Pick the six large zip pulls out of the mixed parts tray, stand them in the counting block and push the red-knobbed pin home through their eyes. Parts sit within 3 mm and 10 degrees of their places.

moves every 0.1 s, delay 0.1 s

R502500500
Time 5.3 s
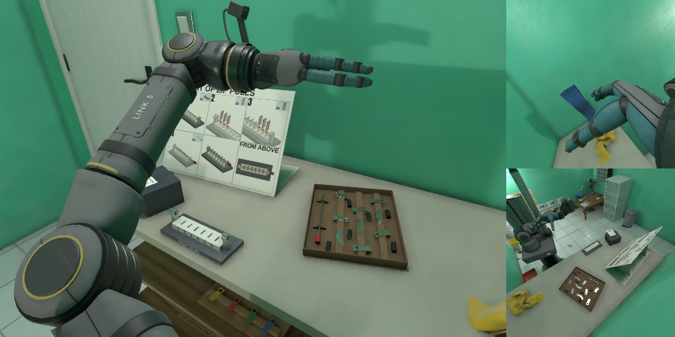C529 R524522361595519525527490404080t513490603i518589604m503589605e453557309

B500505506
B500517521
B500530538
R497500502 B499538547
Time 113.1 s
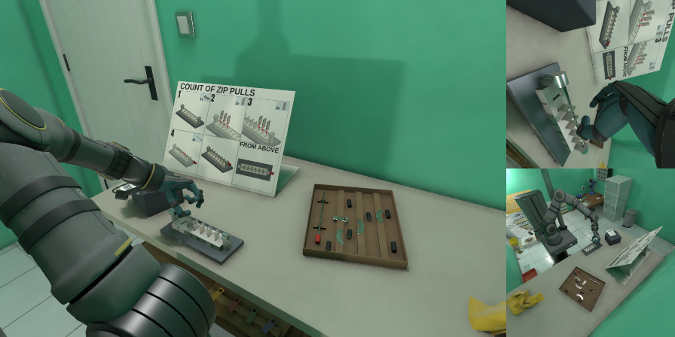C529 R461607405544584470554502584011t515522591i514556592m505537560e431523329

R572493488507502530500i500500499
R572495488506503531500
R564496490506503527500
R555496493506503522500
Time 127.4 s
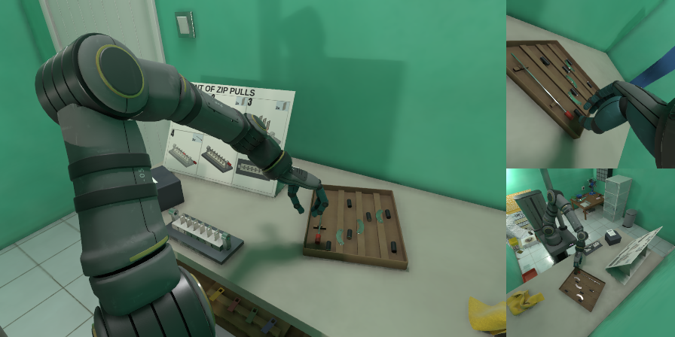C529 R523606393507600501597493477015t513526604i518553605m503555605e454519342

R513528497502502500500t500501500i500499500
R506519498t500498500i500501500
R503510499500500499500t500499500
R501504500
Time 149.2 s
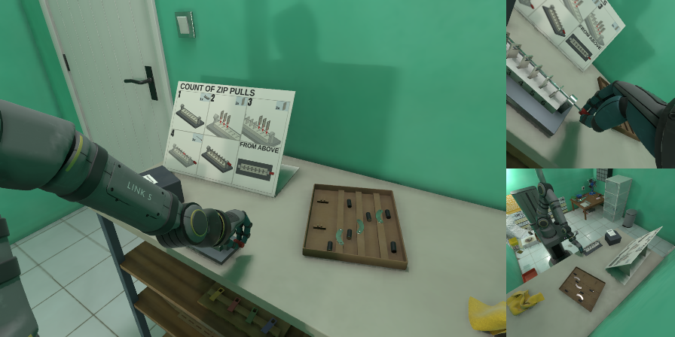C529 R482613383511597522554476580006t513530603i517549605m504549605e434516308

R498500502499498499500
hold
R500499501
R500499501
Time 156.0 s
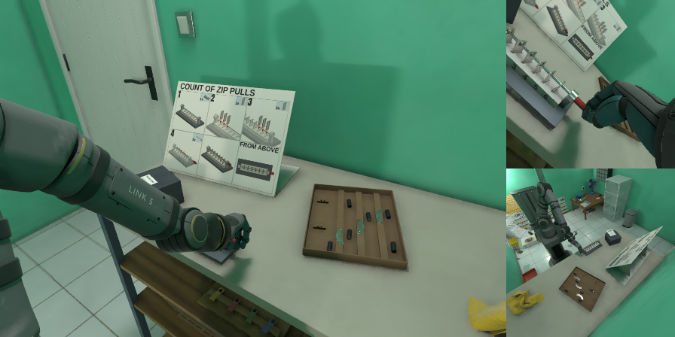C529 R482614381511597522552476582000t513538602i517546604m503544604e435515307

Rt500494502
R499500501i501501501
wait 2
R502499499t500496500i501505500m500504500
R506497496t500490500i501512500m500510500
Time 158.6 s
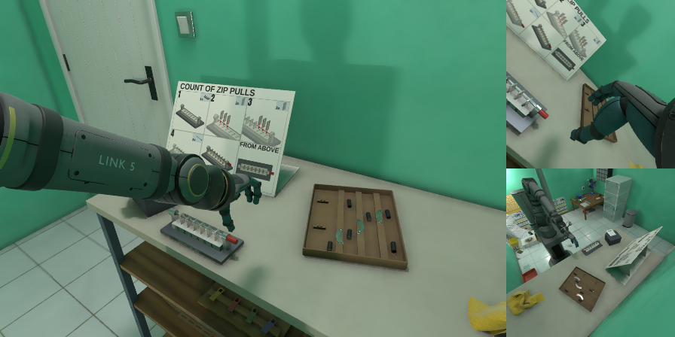C529 R486587374511597522552475582060t513503604i517575605m503576605e438509281

hold
hold
hold
hold
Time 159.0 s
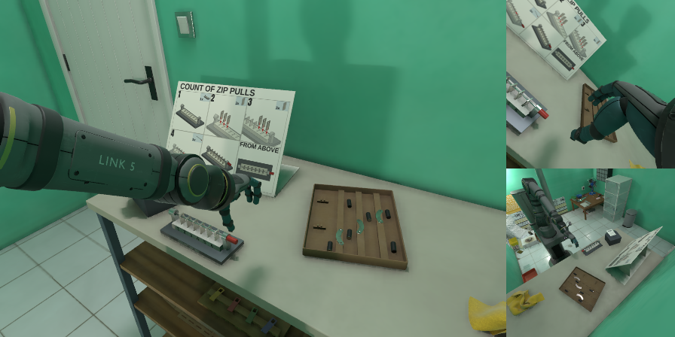C529 R486587374511597522552475582060t513503604i517575605m503576605e438509281

done
